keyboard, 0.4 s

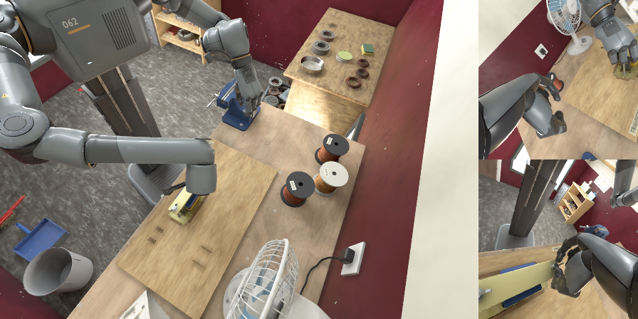R -106 681 330, 0 100 0, -21 0 98, 3, tips 17 33 107, 25 60 109, 6 44 74, -13 40 66. L 44 559 530, 0 100 0, -52 0 86, 9, tips 17 -28 108, 26 -65 109, 6 -43 74, -13 -40 67. Camera 790, 4 86 51, 100 -5 0

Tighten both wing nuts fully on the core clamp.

R> f1 e6 z2
